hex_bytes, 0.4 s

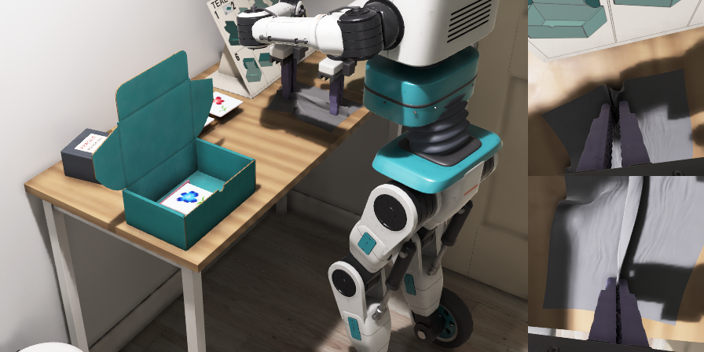R 200 1093 1904, 0 100 0, 59 0 81, 2. L 71 1093 2002, 0 100 0, 59 0 80, 10. Base. Camera 1106, 0 57 82, 100 0 0

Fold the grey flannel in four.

800800800800800800E7D8008007FB800800800F2F800800800
